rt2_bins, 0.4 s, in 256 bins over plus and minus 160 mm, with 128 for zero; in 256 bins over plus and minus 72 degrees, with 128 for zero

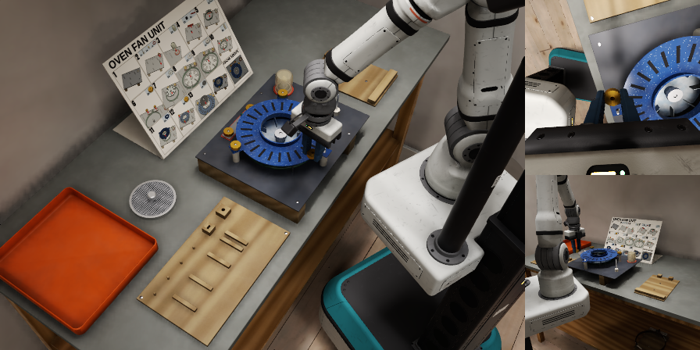R 261 284 169, 0 1 -100, 96 29 0, 23. Base. Camera -402 826 1170, 52 -32 -79, -52 -85 0

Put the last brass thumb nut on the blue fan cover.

0 142 92 129 128 128 143 225 128 128 128
